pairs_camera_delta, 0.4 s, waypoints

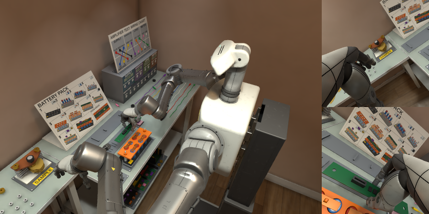R -181 112 1291, -9 77 63, -86 -38 34, 19, tips 14 24 134, 17 70 136, 7 49 68, -12 47 60. L -316 265 874, -6 78 62, 89 32 -33, 104, tips 9 10 133, 25 -112 135, 7 -113 135, -11 -113 131. Base. Camera 1013, 5 -78 -62

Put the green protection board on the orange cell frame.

R: position x=+43 y=+40 z=-45 rotation rx=+0.0 ry=-0.2 rz=-0.4 grip=-16 thumb thumb_x=+1 thumb_y=+13 thumb_z=-3 index index_x=+2 index_y=-12 index_z=-3 middle middle_x=+0 middle_y=-1 middle_z=+1 ring ring_x=+0 ring_y=+0 ring_z=+0 | L: position x=+0 y=+0 z=+0 rotation rx=+0.0 ry=+0.0 rz=-0.2 | base forward=+0 left=+1 turn_left=+0.0
